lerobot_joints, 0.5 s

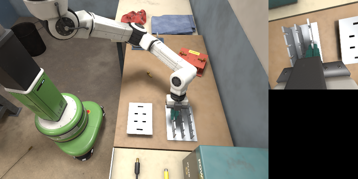R joints -49 59 93 85 -75 -70 48, 814 -93 69, 5 -36 -93, -99 -13 0, 6. Torso joints 563. Base. Camera 699 -463 823, -13 55 -83, 98 18 -3
{"j1.pos": -49.1, "j2.pos": 58.5, "j3.pos": 92.9, "j4.pos": 85.0, "j5.pos": -74.7, "j6.pos": -70.0, "j7.pos": 47.7, "grip.pos": 6, "t1.pos": 563.0, "forward.pos": 0.0, "left.pos": 0.0, "turn_left.pos": 0.0}

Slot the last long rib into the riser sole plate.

{"j1.pos": -49.4, "j2.pos": 58.2, "j3.pos": 93.2, "j4.pos": 84.7, "j5.pos": -74.3, "j6.pos": -69.5, "j7.pos": 48.7, "grip.pos": 0, "t1.pos": 563.2, "forward.pos": 0.1, "left.pos": 0.1, "turn_left.pos": 0.0}
